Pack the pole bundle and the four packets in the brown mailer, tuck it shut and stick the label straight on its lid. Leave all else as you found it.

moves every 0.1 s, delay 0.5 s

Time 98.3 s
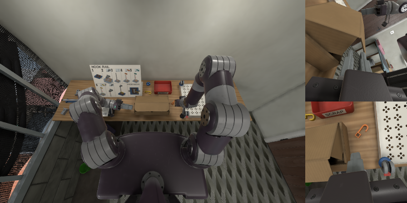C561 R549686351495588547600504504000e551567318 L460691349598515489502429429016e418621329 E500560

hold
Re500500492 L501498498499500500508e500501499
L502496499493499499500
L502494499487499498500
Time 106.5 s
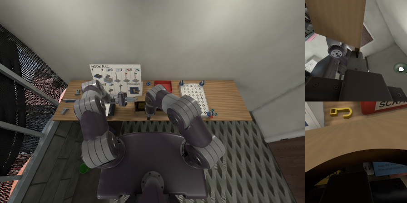C561 R497718372500577564600500501000e506607321 L472672355599490490499426567002e424614336 E500560

R505504497
R506504497
R506503497
hold
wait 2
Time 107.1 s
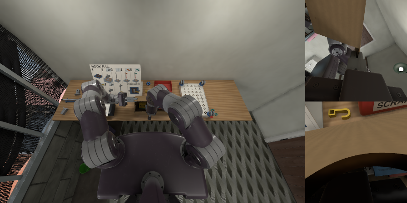C561 R498718372499577564600501501000e507606321 L472672355599490490499426568002e424614335 E500560

R502494494
R501485490
R500474484
R501471475
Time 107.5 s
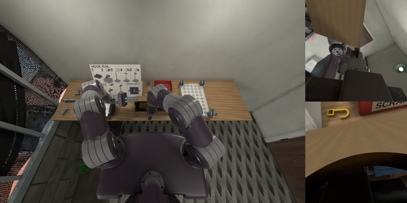C561 R499718372499577564600501501000e508606321 L472671355599490490499426568002e424614335 E500560

R503469471
R506470471
R519474472
R534478474
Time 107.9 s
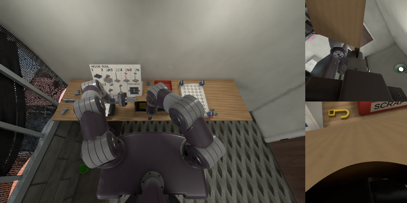C561 R498712368499577563600500501000e507600319 L472671354599490490499426568002e424613335 E500560

R546483477
R552486480
R555487483499500499500
R556486487497501499500
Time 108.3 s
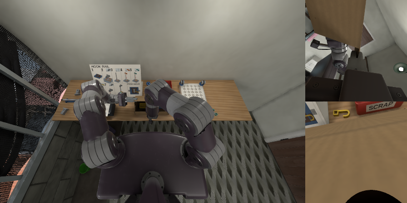C561 R502700356499577563600500501000e507587312 L472671354599490490499426568002e424614335 E500560

R555486496493501500500
R554487503491501500500
R546489506491501500500
R534491505493501500500
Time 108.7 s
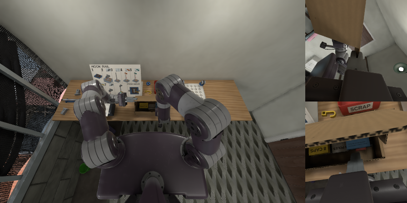C561 R519695348499578563600500501000e516582313 L472671355599490490499426568002e424614335 E500560

R518494502496501499500
R507497500
hold
hold
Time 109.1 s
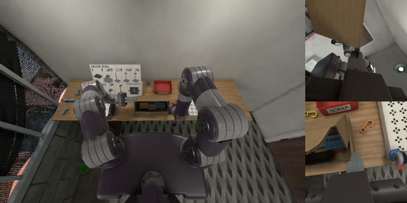C561 R543689348499584554600501501000e543571316 L471671354599490490499426568002e424614335 E500560

hold
hold
hold
R501499498
